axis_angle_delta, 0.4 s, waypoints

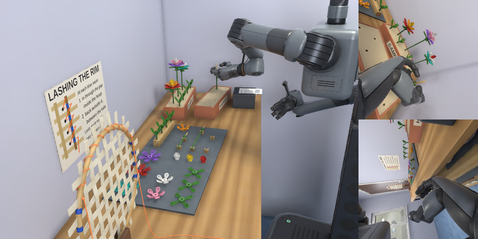R 218 -57 941, -34 83 44, 64 55 -53, 50, tips 17 13 124, 27 79 125, 6 80 125, -16 80 121. L 591 -192 1047, 80 -61 2, -56 -72 41, 12, tips 17 -26 107, 26 -66 109, 6 -44 75, -13 -41 66. Base. Camera -26 1328 1491, 45 -79 -41, -88 -47 -5

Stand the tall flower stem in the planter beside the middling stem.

right position: 0.0 0.0 0.0; rotation: -0.37 -0.93 0.00 0.1; gripper: 5.0; thumb: 0.0 -0.1 0.0; index: 0.0 0.0 0.0; middle: 0.0 0.0 0.0; ring: 0.0 0.0 0.0
left position: -5.3 1.0 4.2; rotation: 0.79 0.57 -0.20 14.3; gripper: 0.7; thumb: 0.1 -0.1 0.0; index: 0.0 0.3 0.0; middle: 0.0 0.0 0.1; ring: 0.0 0.0 0.1
base: 0.0 0.0 0.0
